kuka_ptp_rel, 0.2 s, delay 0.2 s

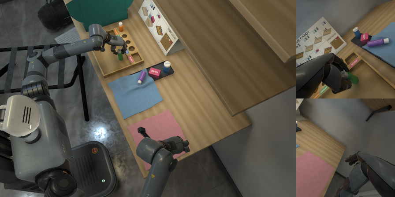R joints 56 75 -21 108 -107 93 -142, 536 -217 263, 0 0 -100, 100 0 0, 96, tips 17 -13 122, 29 106 123, 6 107 125, -18 107 121. L joints -5 66 14 115 62 -71 15, 522 464 78, 0 -1 -100, -100 2 0, 24, tips 16 -27 123, 25 -68 124, 6 -67 124, -13 -41 58. Torso joints 543. Base. Camera 352 -384 1207, 17 39 -90, 93 -37 2

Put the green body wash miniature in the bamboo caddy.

R: PTP_REL {A1 0.08, A2 -0.07, A3 -0.07, A4 -0.04, A5 -0.05, A6 0.04, A7 0.01}
L: PTP_REL {A1 5.15, A2 1.90, A3 -1.55, A4 -7.55, A5 3.10, A6 -0.21, A7 -4.59}
L: GRIP(8.9)
L: SET_ring({ring_x -0.1, ring_y -1.3, ring_z -1.1})
